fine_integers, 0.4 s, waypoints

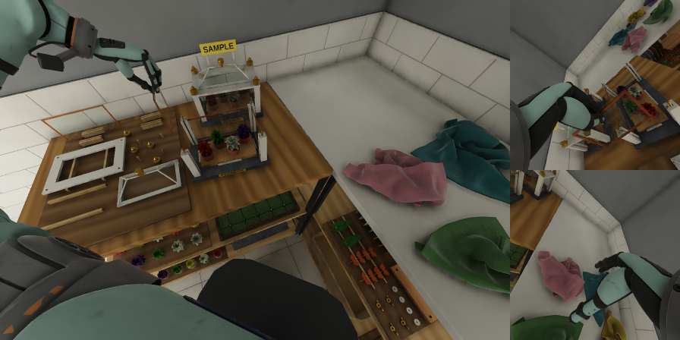R 427 -299 287, 0 0 -100, 98 20 0, 81, tips 13 -10 103, 18 89 104, 3 90 105. L 445 407 262, 9 -9 -99, -71 70 -13, 0, tips 13 -34 103, 20 -42 106, 6 -44 105. Base. Head 20 47. Camera 155 28 492, 50 23 -83, 34 -94 -6
42730,-29914,28716,19823,24346,-55,8060,1261,-1039,10328,1783,8901,10427,339,8964,10528,44473,40739,26178,-11898,28493,-1848,0,1270,-3362,10347,2001,-4236,10552,606,-4364,10507,0,0,0,3507,8194

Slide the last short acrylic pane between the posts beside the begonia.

42729,-29960,28701,19819,24346,-62,8060,1258,-1031,10331,1785,8896,10429,337,8961,10529,42875,37141,25933,-9008,29540,-2165,21,1700,-6068,8793,1474,-2645,9727,380,-3038,9732,-2,2,-5,3484,8197
